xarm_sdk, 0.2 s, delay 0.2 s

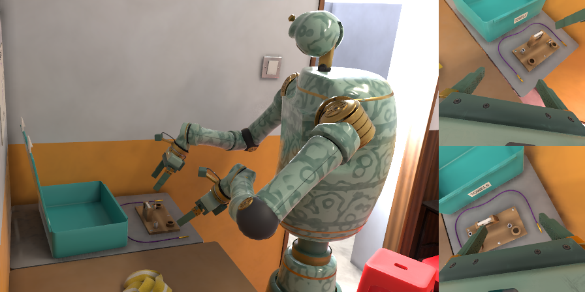R 522 -228 116, 53 8 -84, 13 -99 -1, 110. L 398 19 112, 62 -33 -71, -47 -88 0, 110. Base. Camera 439 1208 695, -9 -95 -29, -99 6 9
right.set_servo_cartesian([522.3, -227.7, 115.6, -179.4, -32.4, 7.4])
right.set_gripper_position(850)
left.set_servo_cartesian([397.9, 19.5, 112.5, -179.9, -44.4, -28.0])
left.set_gripper_position(850)
base.move(0.0, 0.0, 0.0)

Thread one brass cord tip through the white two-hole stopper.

right.set_servo_cartesian([526.1, -247.3, 96.7, -180.4, -23.1, 11.4])
right.set_gripper_position(541)
left.set_servo_cartesian([398.1, 19.4, 112.2, -179.9, -44.4, -28.0])
base.move(-0.1, -0.1, 0.0)
